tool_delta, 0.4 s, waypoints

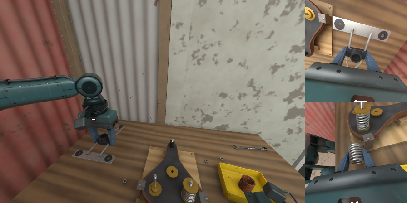R 193 407 126, -79 59 19, 23 -1 97, 38. L -176 285 301, 1 100 1, -98 0 18, 56. Base. Camera 467, 0 40 92, 100 0 0

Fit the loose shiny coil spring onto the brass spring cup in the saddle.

R548498467527472475462 L500500499500500500490 B500500500
